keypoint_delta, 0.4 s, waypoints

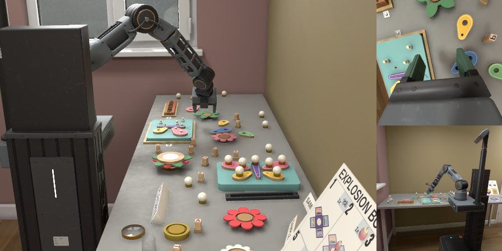R 60 512 1844, 3 80 61, 100 1 -7, 69. Base. Camera 612, -1 30 95, 100 2 0

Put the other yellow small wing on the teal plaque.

R571534599552501516540500462 B500500500
